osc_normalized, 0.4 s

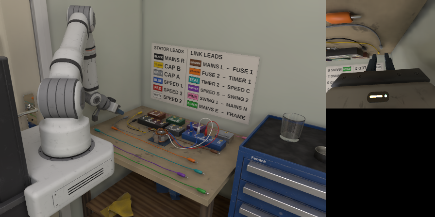R 596 286 55, 81 -1 -59, 2 100 0, 23. Base. Camera -376 -642 602, 78 52 -36, 56 -82 3

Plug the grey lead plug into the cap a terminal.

[0.231, 0.010, -0.194, 0.000, 0.000, 0.000, 0.58, 0.000, 0.000, 0.000]
